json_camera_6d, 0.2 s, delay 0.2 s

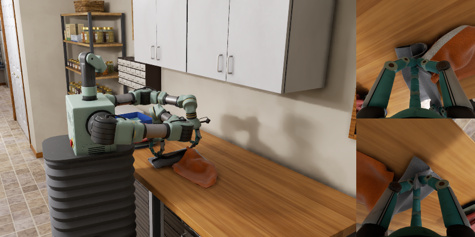R -102 194 1820, 2 96 29, -55 -23 80, 7, tips 0 -3 147, 11 8 146, -14 11 146. L 99 137 1924, 15 94 29, 59 15 -79, 0, tips 0 10 144, 7 -2 143, -3 -5 142. Base. Camera 765, 1 -96 -28
{"right": {"position": [-0.102, 0.194, 1.820], "rotation": [-0.836, 0.175, -0.520, -0.548, -0.233, 0.804], "gripper": 0.007, "thumb": [0.000, -0.003, 0.147], "index": [0.011, 0.008, 0.146], "middle": [-0.014, 0.011, 0.146]}, "left": {"position": [0.099, 0.137, 1.924], "rotation": [0.791, -0.290, 0.539, 0.595, 0.154, -0.789], "gripper": 0.000, "thumb": [0.000, 0.010, 0.144], "index": [0.007, -0.002, 0.143], "middle": [-0.003, -0.005, 0.142]}, "base": [0.000, 0.000, 0.000]}

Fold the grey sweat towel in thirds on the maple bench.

{"right": {"position": [-0.103, 0.194, 1.822], "rotation": [-0.836, 0.174, -0.520, -0.548, -0.229, 0.805], "gripper": 0.015, "thumb": [0.000, 0.019, 0.132], "index": [-0.014, -0.008, 0.128], "middle": [0.011, -0.006, 0.128]}, "left": {"position": [0.098, 0.137, 1.926], "rotation": [0.790, -0.289, 0.541, 0.595, 0.150, -0.790], "gripper": 0.007, "thumb": [0.000, -0.006, 0.135], "index": [-0.012, 0.007, 0.129], "middle": [0.012, 0.007, 0.129]}, "base": [0.000, 0.001, 0.001]}
